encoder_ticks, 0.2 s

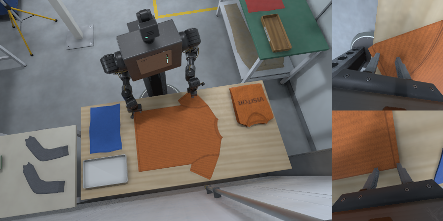R joints -31 -7 7 128 -20 -97 21, 213 -242 33, 0 0 -100, -19 -98 0, 50. L joints -27 14 -19 127 25 -97 78, 218 251 33, 0 0 -100, 98 -19 0, 44. Torso joints 830. Base. Camera 807 -106 1590, -32 6 -95, 32 95 -5
1701,1968,2127,3502,1817,946,2290,50,1737,2212,1827,3496,2334,940,2936,44,830,0,0,2048

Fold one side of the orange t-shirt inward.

1701,1973,2124,3491,1815,956,2298,50,1736,2205,1833,3485,2338,950,2922,44,830,0,0,2048
